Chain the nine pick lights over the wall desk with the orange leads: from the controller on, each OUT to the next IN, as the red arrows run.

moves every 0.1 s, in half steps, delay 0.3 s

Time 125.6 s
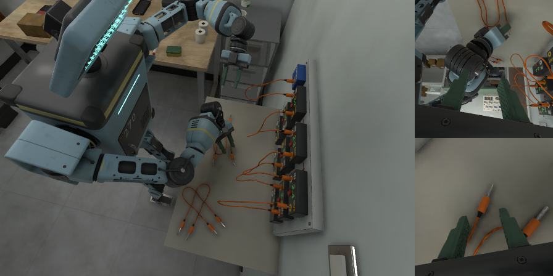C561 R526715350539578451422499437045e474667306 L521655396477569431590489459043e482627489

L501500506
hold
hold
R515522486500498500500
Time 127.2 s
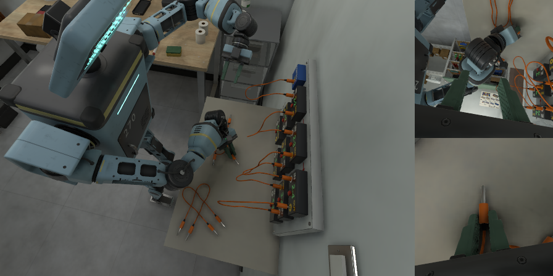C561 R531723345540578452423500436013e473669305 L522653401471566430592500462043e480627490

hold
R497470505502500498500
R495436513505496495500
R488412529512490489500
R479408542517484484500e511470477
R477406552520482481500e510470481
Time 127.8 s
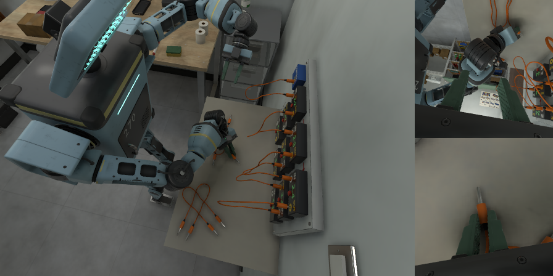C561 R531721345541577452424500435013e473668304 L522654401471566430592500462043e480627490

R480408556522480479500e509474486
R486414556522478481500e508478490
R494412555524478480500e508476492
R496410554527478482500e508476492
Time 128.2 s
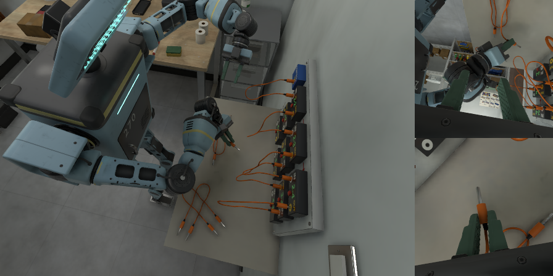C561 R526698355557577469434520427013e476661298 L522653401472566430592500462043e480627490

R496412552527478484500e507478494
R497410550527480484500e507480494
R499406548527480484500e505480493
R499408541527478485500e504482489
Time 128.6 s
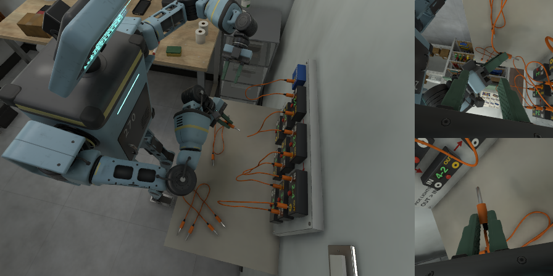C561 R525679368570571494451542424013e478656296 L522654401471566430592500462043e480627490

R500402537530478487500e503482487
R503400530530478489500e503484485
R504396526530478489500e503482485
R504392518527480492500e504476489
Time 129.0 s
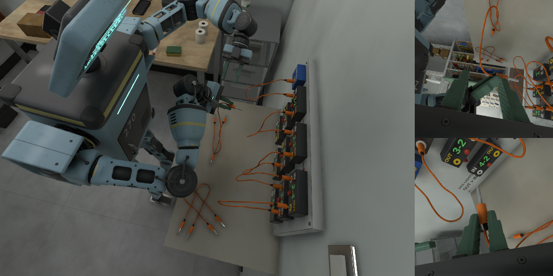C561 R524661377577562516467560427013e479652295 L522653401472566430592500462043e480627490

R505390511521484493500e507468496
R507388505514490497500e509452504
R510390500508496498500e509438512 L500500500
R511388493e507428513
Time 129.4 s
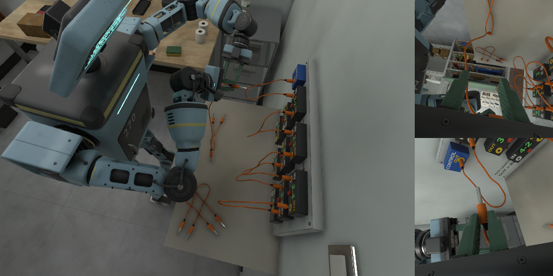C561 R525635382576549543484578439013e480646293 L522653401471566430592500462043e480627490

R510392490e505426513
R509390488e501424514
R509390488e497424515 L499500496
R511390487e491422516 L496500481
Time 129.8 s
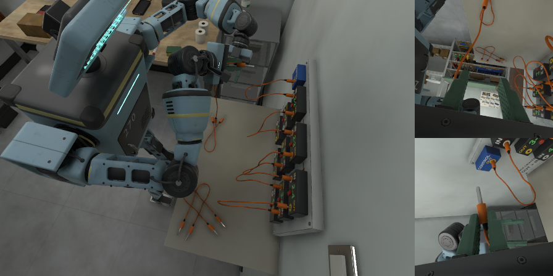C561 R527614382575546548487581443013e481635295 L522653401472566430592500462043e480627490

R511396485e489424515 L492500463
R509404486 L490498455
R508426488 L491502461
R503456495 L495500477
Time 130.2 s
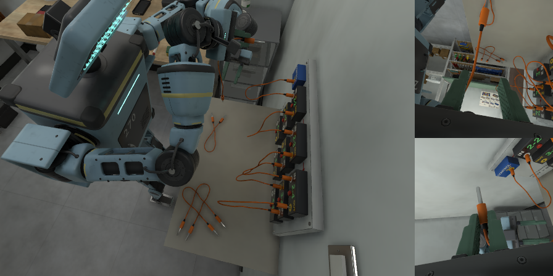C561 R530586379575546548487581443013e480613299 L521653398471566430592500462043e482627489

L498500492
R502500502
hold
hold
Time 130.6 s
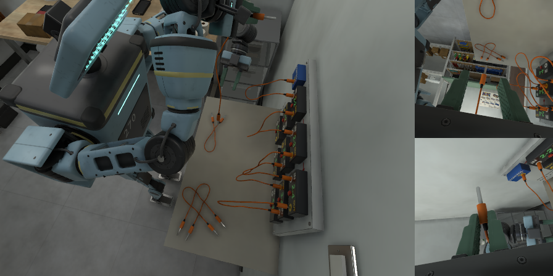C561 R531573377575546548487581443013e478606301 L519653391471566430592500462043e484627487

hold
hold
hold
hold
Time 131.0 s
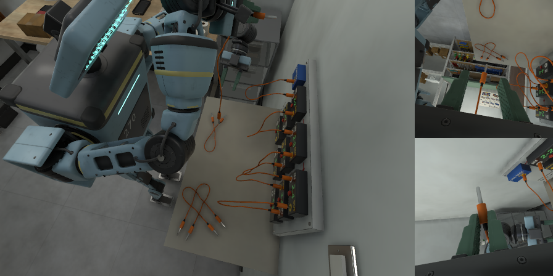C561 R531573377575545548487581443013e478606301 L519653391471566430592500462043e484627487

hold
hold
hold
hold
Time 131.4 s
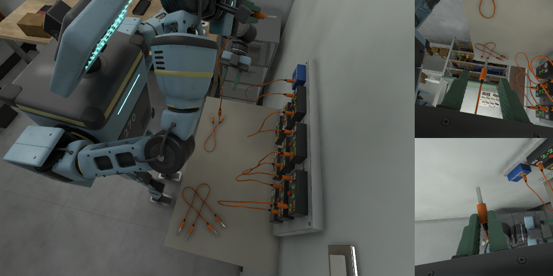C561 R531573377575545548487581443013e478606301 L519653391471566430592500462043e484627487

hold
hold
hold
hold
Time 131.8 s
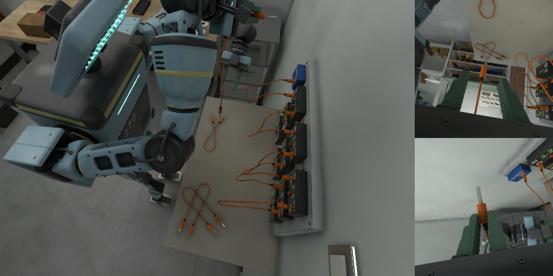C561 R531573377575545548487581443013e478606301 L519653391471566430592500462043e484627487

hold
hold
hold
hold
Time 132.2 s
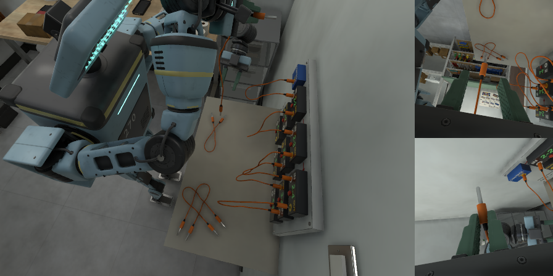C561 R531573377575545548487581443013e478606301 L519653391471566430592500462043e484627487

hold
hold
hold
hold
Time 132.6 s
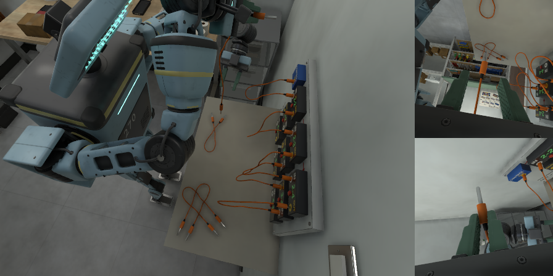C561 R531573377575545548487581443013e478606301 L519653391471566430592500462043e484627487

hold
hold
hold
hold
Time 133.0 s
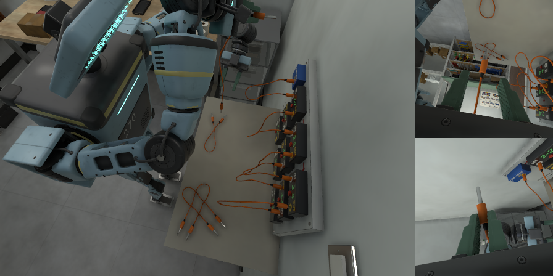C561 R531573377575545548487581443013e478606301 L519653391471566430592500462043e484627487

hold
hold
hold
hold
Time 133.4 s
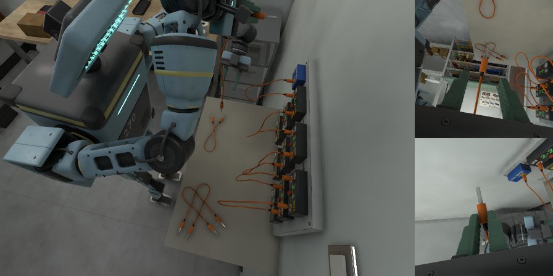C561 R531573377575545548487581443013e478606301 L519653391471566430592500462043e484627487

hold
hold
hold
hold
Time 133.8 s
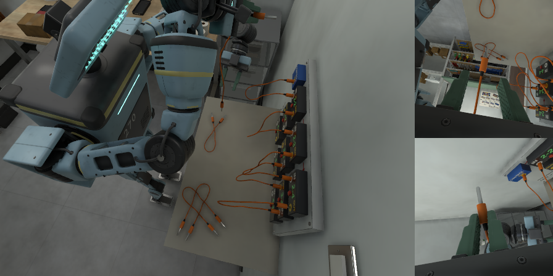C561 R531573377575545548487581443013e478606301 L519653391471566430592500462043e484627487

hold
hold
hold
hold
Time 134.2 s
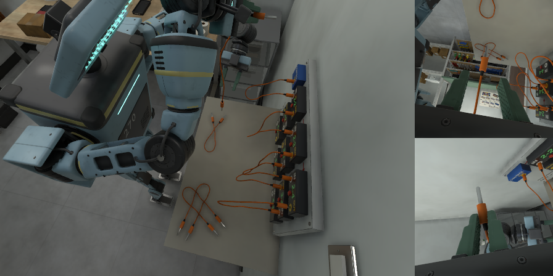C561 R531573377575545548487581443013e478606301 L519653391471566430592500462043e484627487

hold
hold
hold
L490518476497500497500
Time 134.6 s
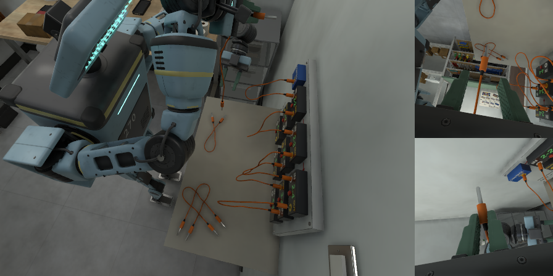C561 R531573377575545548487581443013e478606301 L519653391471566430592500462043e484627487

L483536453497500495500
R500500498500498500500 L480544449e515506484
L484540457500500498500
L488530466
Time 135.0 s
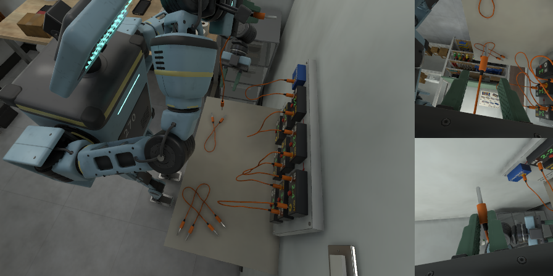C561 R531573377575545548487581443013e478606301 L519655389472566430592498462043e484627486

L491522478
L495510489
hold
hold
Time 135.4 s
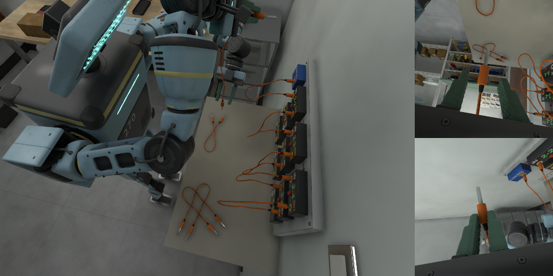C561 R531573377575545548487581443013e478606301 L515663379473566429592497462043e488629483

L500500502500500500460
L500500502500500500460
L500498500500500500461
hold
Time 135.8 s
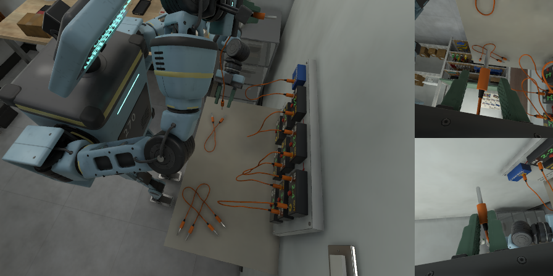C561 R531573377575545548488581443013e478606301 L515665378473565429592496462043e488630482

hold
hold
hold
hold
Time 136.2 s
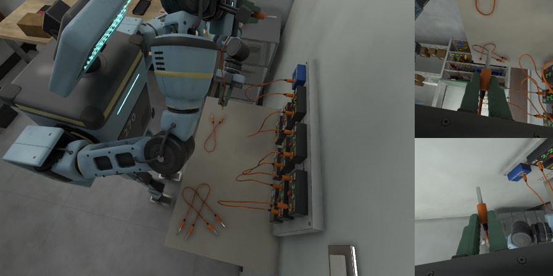C561 R531573377575545548487581443013e478606301 L514664378473565429592496462013e488629482

R498542482 L506502499501504485500
R494586464 L510504498502508471500
R496606454502502502500 L514504497502510465500
R492602455 L514502497502510465500
R490600457e494586440 L512502497502510465500
R491602459500500500500e488584439 L510502500502510465500
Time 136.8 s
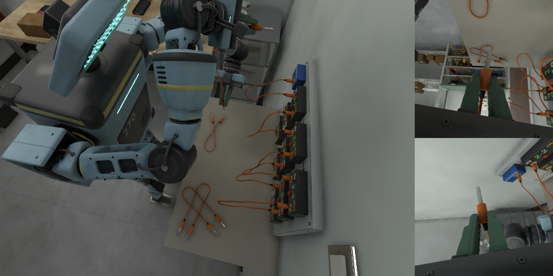C561 R530582374575545548488581443013e480614296 L515665378478568430590487459013e488629483

R491602461502500502500e481588443 L512502499502508465500
R493606461502500502500e476590448 L512504497502508465500
R490602463e468586450 L512500497500510465500
R490606465e462584451 L512504497503510467500
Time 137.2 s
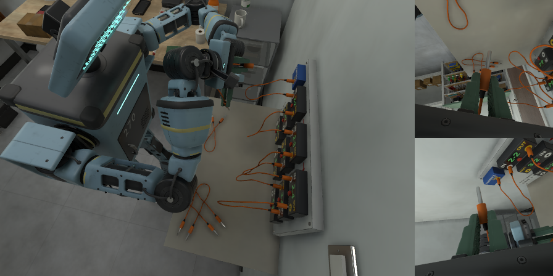C561 R528605364575544548487582444013e479634283 L518665377493573432580464452013e487628483

R489602470502500500500e455580455 L512502497502510465500
R487606472e449580458 L512504497502510465500
R486606474e444576462 L512502499502508465500
R486606476500500502500e439572467 L512502499502508465500
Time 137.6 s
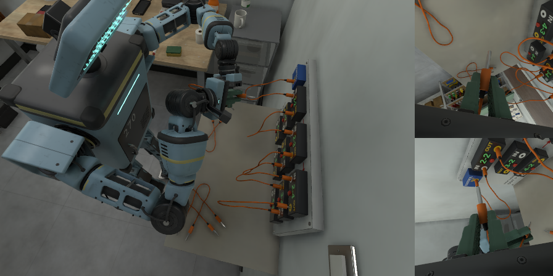C561 R526631355575544549487583445013e470658269 L521666377509574434562443446013e486627485

R485606481e436566470 L512502497500510465500
R492606483502502502500e436560474 L512506497501510467500
R523590484e456544486 L512506497503508467500
R559572489e481522498 L514502499502508465500
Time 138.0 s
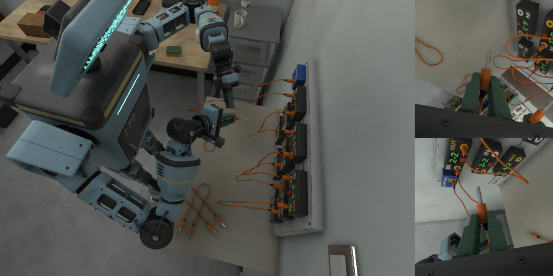C561 R522654350575544550487583446013e457673262 L524666376525570433541430441013e485628486

R588546492e509500510 L514502499502510465500
R601524495e529486520 L514504499502510465500
R594512497e534480523 L514504497502510465500
R575506497e529482520 L519506494501508467500
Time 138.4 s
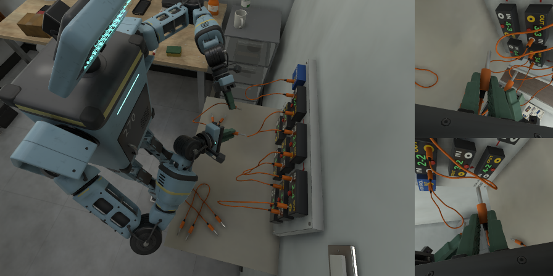C561 R530672347575544549486584447013e452679261 L527667376538563432517423439013e484630487

R543500498 L540512478500508471500
R514500499 L563522461501506479500e538516460
L577526452501502487500e551512445
L583528448e551510437
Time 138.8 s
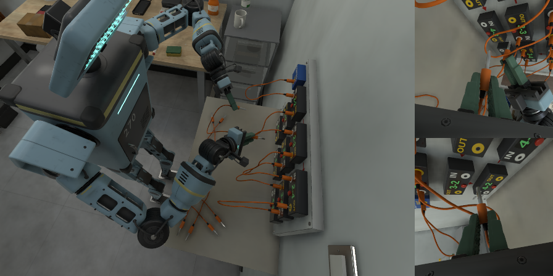C561 R547675346575544549486584447013e457676265 L530668375547554430495422437013e483632488

R500502500 L574528454e544510441
L557516464
L532512480
hold
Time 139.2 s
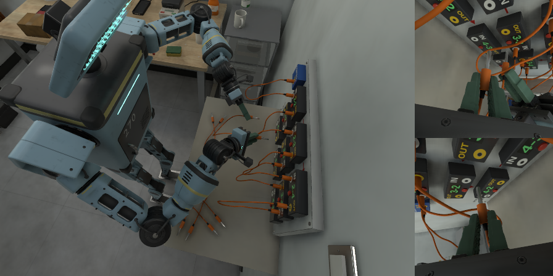C561 R549676346575544549486584447013e458676265 L545674365550549429486424437013e493636477

hold
hold
hold
hold
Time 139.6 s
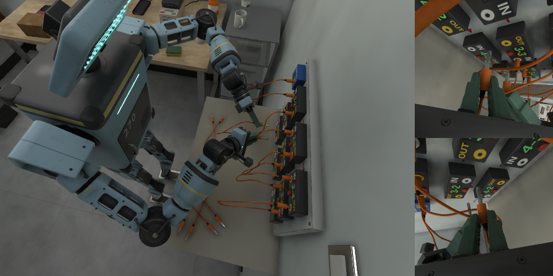C561 R549675346575544549486584447013e458675265 L553676360550549429486423437013e497636470

hold
hold
hold
R530514487500500498500 L533510503500502500500
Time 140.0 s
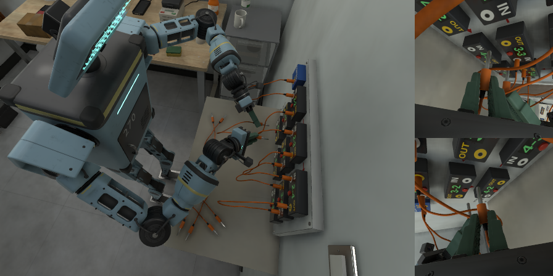C561 R549675346575544549486584447013e458675265 L553676360550549429486423437013e497636470

R558526476 L564518504
R561522478 L567514497500502498500
R548506485 L552504492e518478469
R535500492 L535498492
R525498494 L525498494
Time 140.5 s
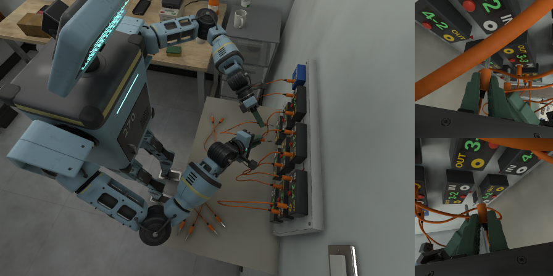C561 R557678342575543549487584447013e460674267 L562678360550549428485423438013e500634466

R523500495 L524500497
R525500494 L525500494
R525500494 L525500494
R527500494 L525500494
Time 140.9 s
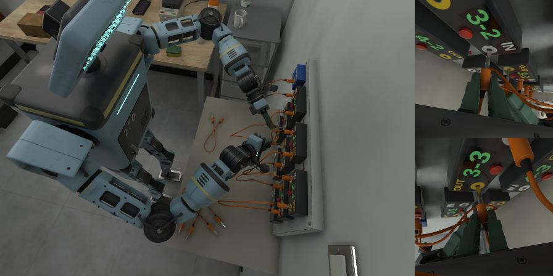C561 R563679341575543549487584447013e462672268 L569679359550548428484423438013e502631461

R529500493e512486508 L527500494
R531502493e512486508 L529500493
R535502492 L535500492e507488476
R537502492 L535500492e505502485
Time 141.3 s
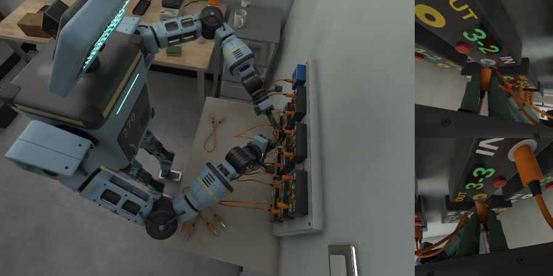C561 R568679340575544550487584447013e465669270 L573679358550549428484423438013e504627457

R533502492 L529500493e504512489
R529502493 L531500493e504516491
R531502493 Le505512493
L531500493
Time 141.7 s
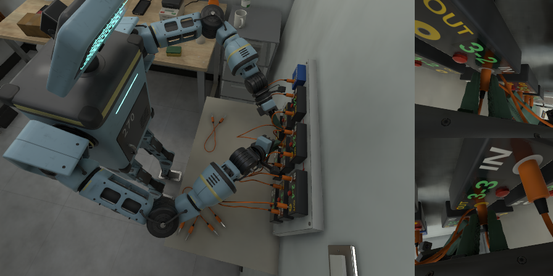C561 R571678339574544550486583447013e467666272 L576679357549549428485424437013e505625453

hold
hold
hold
hold
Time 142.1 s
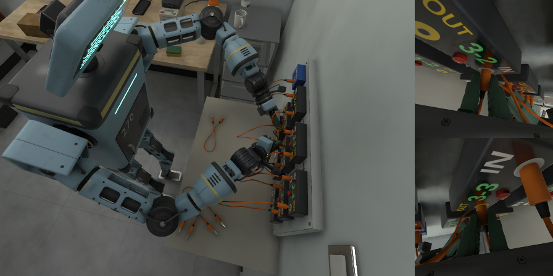C561 R571678339574544550486583446013e467666272 L576679357549550428485424437013e505626453

hold
hold
R518502496 L518500496
R510502498501504496512 L506500499497498497512
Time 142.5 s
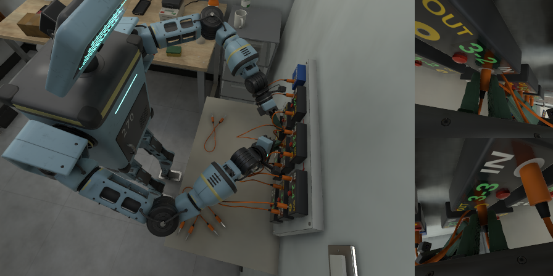C561 R571678339574545550486583446013e467666272 L576679357548550428485424437013e506626453

R506502499502504498500 L502500500
R506502499
hold
hold
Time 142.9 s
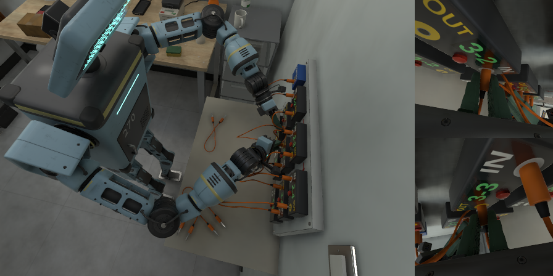C561 R571678339575544550487584447015e466667271 L576678357549549428485423438016e505624454

hold
hold
hold
hold
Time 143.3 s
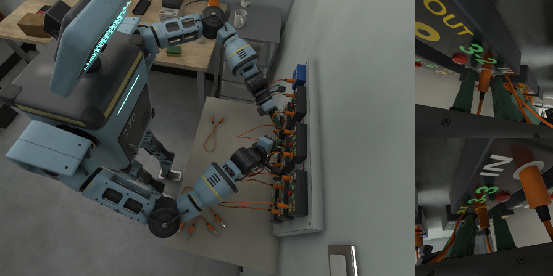C561 R572678339576543549486584447025e466668271 L576678357550548428484423438025e505626455

hold
hold
hold
hold
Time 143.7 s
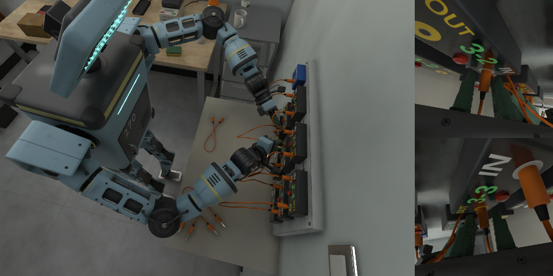C561 R572679339576543549486584447025e466668271 L576679357550548428484423438025e505626455

L500498500
R482496500 L481496508
R446490498 L452490523
R421486496 L428484537
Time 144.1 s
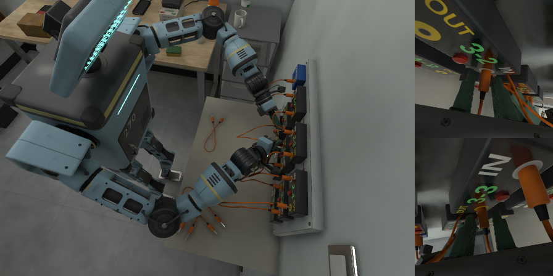C561 R572679339576543549486584447025e466668271 L576679357550548428484423438025e505626455

R404480493e453520449 L414476546
R394480494e449518448 L406476548
R390480493e448518450 L402476549
R390482494e449516456 L402480549500500502500
